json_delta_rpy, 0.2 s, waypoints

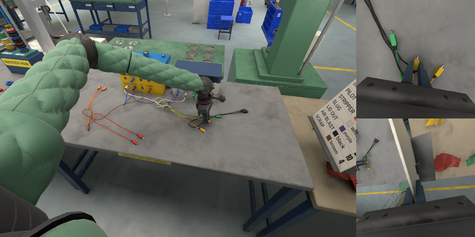R 775 -479 379, -3 20 -98, 13 -97 -20, 4. L 794 91 24, -1 -20 -98, -100 7 0, 13. Base. Head 19 45. Camera 144 23 672, 66 24 -71, 33 -94 -1

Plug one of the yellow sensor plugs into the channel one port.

{"right": {"position": {"x": -0.5, "y": 0.1, "z": 3.2}, "rotation": {"roll": 0.4, "pitch": 0.0, "yaw": 0.0}, "grip": 0.00}, "left": {"position": {"x": 6.6, "y": 14.0, "z": 35.4}, "rotation": {"roll": 0.0, "pitch": 0.1, "yaw": 9.4}, "grip": 0.02}}
